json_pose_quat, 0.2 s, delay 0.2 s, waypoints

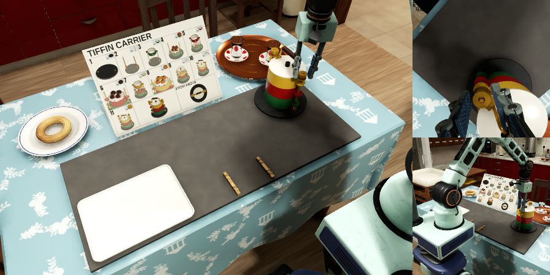R 523 -149 203, 0 0 -100, 50 87 0, 33. Base. Camera -47 483 829, 58 -29 -76, -47 -88 -2
{"arm": {"position": [0.523, -0.149, 0.203], "rotation": [0.002, 0.258, 0.966, 0.001], "gripper": 0.033}, "base": [0.000, 0.000, 0.000]}

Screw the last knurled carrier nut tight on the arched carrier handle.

{"arm": {"position": [0.523, -0.155, 0.203], "rotation": [0.002, -0.205, 0.979, 0.001]}, "base": [0.000, 0.000, -0.001]}
